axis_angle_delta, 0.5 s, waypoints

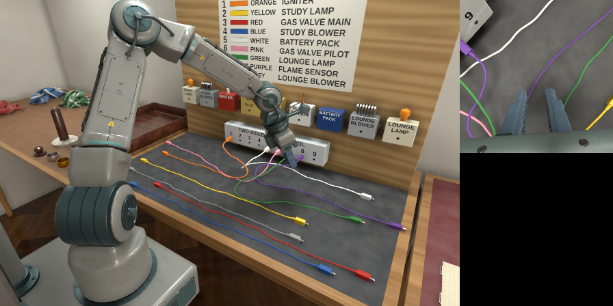R 576 -156 114, 27 -26 -93, -69 -72 0, 22. Base. Camera -131 -440 528, 72 52 -46, 57 -82 -3

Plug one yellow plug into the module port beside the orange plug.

position: -9.3 -6.4 -3.1; rotation: -0.02 0.00 -1.00 33.9
base: 0.0 0.0 0.0
